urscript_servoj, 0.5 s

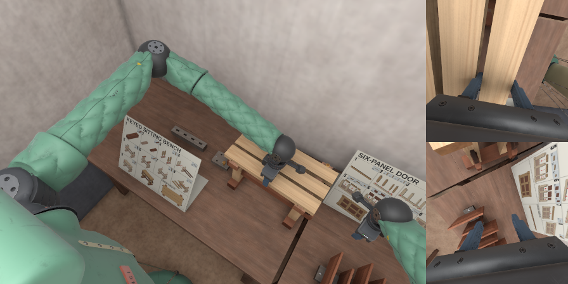R joints 98 60 -115 106 -97 66 137, 763 -389 282, 14 1 -99, 99 1 14, 63. L joints 91 22 -108 102 87 -72 -3, 707 -50 257, 0 0 -100, -99 -11 0, 58. Torso joints 873. Base. Camera 234 -222 1193, 38 40 -83, 71 -70 -1
servoj([1.7094, 1.0546, -2.0023, 1.8489, -1.6968, 1.1512, 2.3863]) # right
rq_move(110) # right
servoj([1.5902, 0.3866, -1.8891, 1.7829, 1.5206, -1.2620, -0.0560]) # left
rq_move(121) # left
set_torso([0.873])
set_base([0.000, 0.000, 0.0000])

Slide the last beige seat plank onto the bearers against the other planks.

servoj([1.5898, 0.3854, -1.8889, 1.7797, 1.5215, -1.2631, -0.0584]) # left
rq_move(86) # left
set_base([0.000, 0.000, 0.0002])
